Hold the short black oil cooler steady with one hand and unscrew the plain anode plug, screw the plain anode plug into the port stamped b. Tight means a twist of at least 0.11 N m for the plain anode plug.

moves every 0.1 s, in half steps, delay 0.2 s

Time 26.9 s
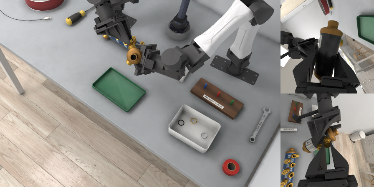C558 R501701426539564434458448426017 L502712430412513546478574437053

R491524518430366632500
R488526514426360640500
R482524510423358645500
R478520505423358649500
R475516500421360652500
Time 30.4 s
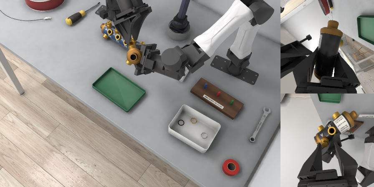C558 R501700427540564435563533571042 L502711430412513546478575438053

R520492491594638349500
R516482491591638348500
R511472488586638346500
R508470485586640346500
R503478482586638346500
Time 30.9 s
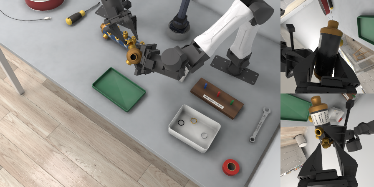C558 R501699426540563434587452507042 L502711430412513546478575438053

R498476486584640346500
R493472485580638352500
R492476490572628365500
R496486493563612383490
R499496498547582413500
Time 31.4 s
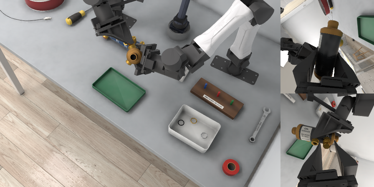C558 R501700425539564434503427432042 L502711430412513546478575438053

R501502504532556443500
R501500504
hold
hold
hold
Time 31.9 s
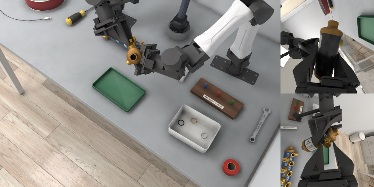C558 R501701426540564435458450425032 L502711430412513546478575438053

R499496498497504499500
R500498500
hold
hold
R500498500498502501477
hold
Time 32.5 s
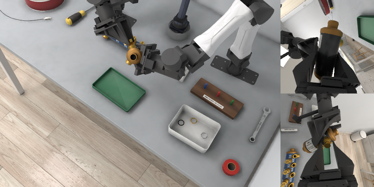C558 R501700426540564434455451425032 L502711430412513546478575438053

hold
hold
R501502504489484516500
R502508512471450547500
R499514517455418580500
R495518518439388608500
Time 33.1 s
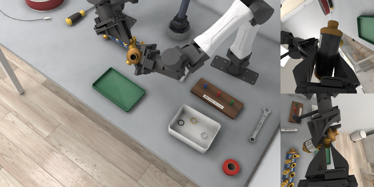C558 R501701426539564434457449425017 L502711430412513547478575437053

R495522516430370628500
R490524516427362637500
R487526511425358644500
R479524507423358649500
R475520500421360650500
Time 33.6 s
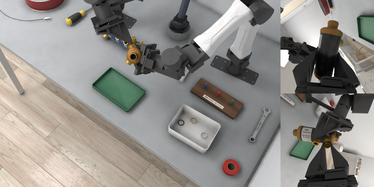C558 R501701426540563434526423442017 L502712431412513547477574437053

R473516494421360652500
R472504490419362653500
R474486490415364652500
R475478487411366653500
R479478482409366652500
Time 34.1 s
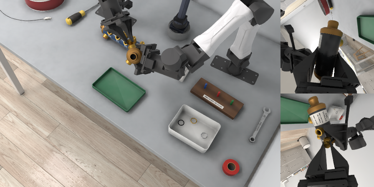C558 R500700427540564434590460516017 L502712430412513547477574437053

R483476480407366652500
R489472480404364651500
R496470482402362652500
R503468484402362650500
R506470487405366642500
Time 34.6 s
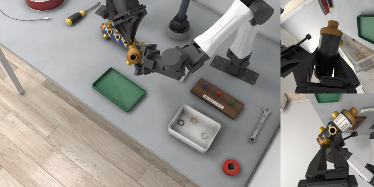C558 R500700426540564434548546575017 L502712430412513546478574437053

R506474492414376629500
R503482497431398605500
R503490503450428571500
R502494506468454544500
R502494506480472523500
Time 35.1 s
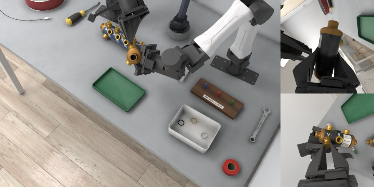C558 R500700426539564434464577554017 L502712430412513546478575437053

R504494505489484510525
R503494503493490504500
hold
R501496504
R500502506508514485500
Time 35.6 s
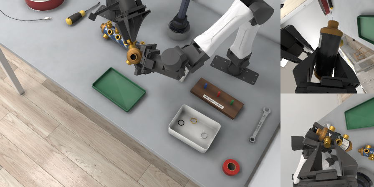C558 R500700426539564434451575544042 L502712430412513546478574437053

R498512513530546457500
R500518519553578424500
R503518522570606399500
R509512520582624378500
R514508518589632368500
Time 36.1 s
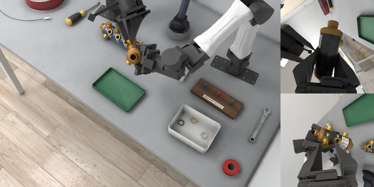C558 R500701427540564435468576556042 L502712430412513546478574437053

R516506518595638360500
R520504515598638355500
R520498510597640353500
R521492506596640351500
R523490501596640349500
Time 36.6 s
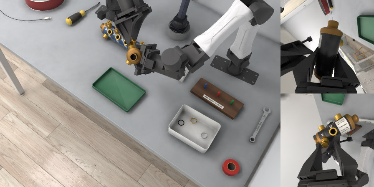C558 R501700427540564435563533571042 L502712430412513546478574437053

R522492495594638349500
R518488492593638348500
R513478489589638347500
R508470487586640346500
R503474484586640346500
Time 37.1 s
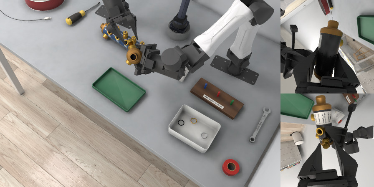C558 R501699427541563434587452507042 L502712430412513546478574437053

R498478486586640346500
R494472487583640349500
R494474487576634358500
R495480491568620373500
R499490496555598398490
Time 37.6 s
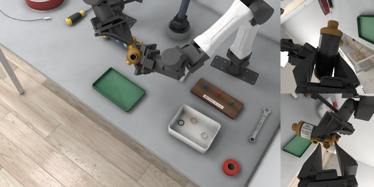C558 R500700426540564434513425435042 L502712430412513546478574437053

R501498502540568428500
R501498504524544457500
hold
R501496502505514488500
hold
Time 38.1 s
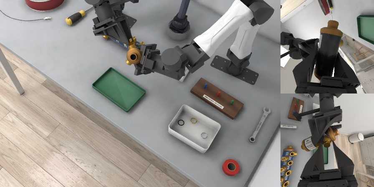C558 R500701426540564434458449425032 L502712430412513546478574437053

hold
R500498500
hold
hold
R500496500498502501477
hold
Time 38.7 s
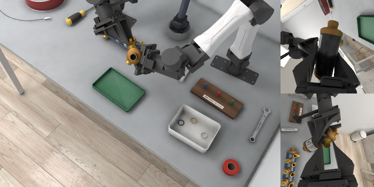C558 R500701426540564434455452425032 L502712430412513546478574437053

hold
hold
R499500504487484519500
R501506508472454549500
R495514512453420583500
R490518514438394613500
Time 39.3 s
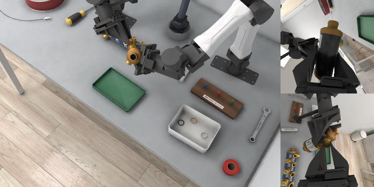C558 R500701426540564434456451425017 L502712430412513546478574437053

R487522511429376630500
R487522511424366641500
R485522507419362646500
R482518502419362651500
R478516497417362653500
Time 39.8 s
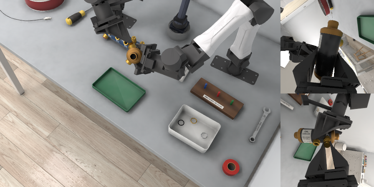C558 R500700427539563433515424437017 L502712431413513547477574437053

R478514490416362654500
R477506488414364654500
R477492488412366655500
R481486487409368654500
R484480484407368654500
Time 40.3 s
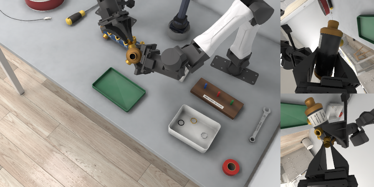C558 R500700427540561432590459515017 L502712430412513546477574436053

R488476483405368653500
R494472483402366652500
R499470484400366651500
R506470485400364651500
R510472491404368643500
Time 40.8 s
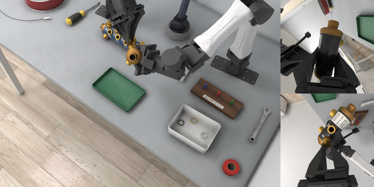C558 R500700426541562433557540572017 L502712430412513546478574437053

R511476494411376628500
R510482499427398604500
R505488503448426572500
R506490504466452543500
R506492504
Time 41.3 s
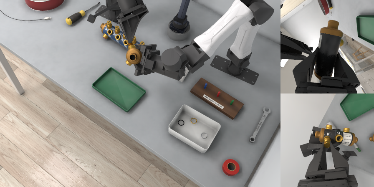C558 R500700426541562434477578559017 L502712430412513546478575437053

R506492504487482511525
hold
hold
hold
R501500504510514484500
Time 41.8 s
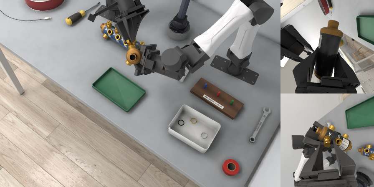C558 R500700427542562434453577542042 L502712430412513546478575437053

R499510509532546456500
R500516513556576425500
R501516516575604400500
R507512515586618382500
R510510518593626371500
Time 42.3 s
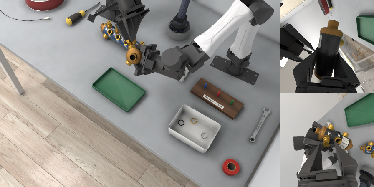C558 R500701428543562434463578550042 L502712430412513546478575437053

R513510519595630366500
R516506518598630363500
R519502513596630361500
R520496508594628362500
R520492504592626363500
